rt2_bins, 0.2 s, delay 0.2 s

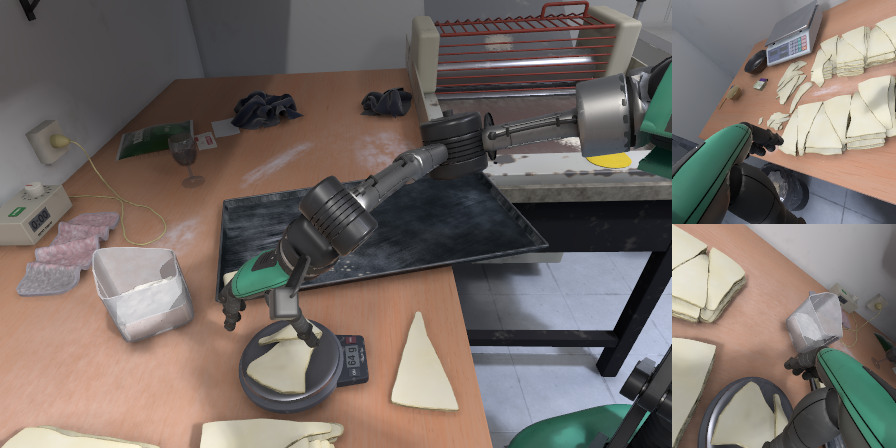R 564 -465 944, -2 -1 -100, 50 -87 0, 96, tips 15 -12 123, 21 106 124, 4 106 125, -13 107 122, -28 104 102. L 568 -26 1103, 0 0 -100, -100 0 0, 96, tips 15 12 123, 21 -106 124, 4 -106 125, -13 -107 122, -28 -104 102. Camera 720 -113 1388, -50 -62 -60, -75 66 -7

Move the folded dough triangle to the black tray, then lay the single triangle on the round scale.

0 128 131 112 128 128 130 8 128 130 128 128 126 128 128 126 128 128 126 128 128 127 129 128 128 128 128 128 128 0 128 128 128 128 128 128 128 128 128 128 128 128 128 128 128
